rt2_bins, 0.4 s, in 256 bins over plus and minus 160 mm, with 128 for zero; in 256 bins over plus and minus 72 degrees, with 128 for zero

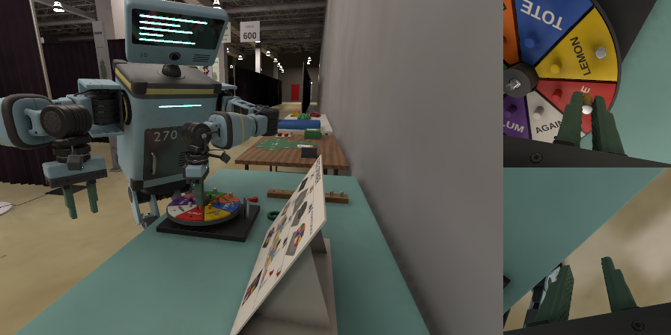R 419 -393 169, 0 0 -100, 13 -99 0, 32. L 411 -83 109, -1 1 -100, 75 -66 -1, 12. Base. Camera 1121 -467 433, -74 62 -27, 64 77 0

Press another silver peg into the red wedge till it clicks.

0 128 128 128 128 128 128 180 126 108 123 128 128 128 255 128 128 128
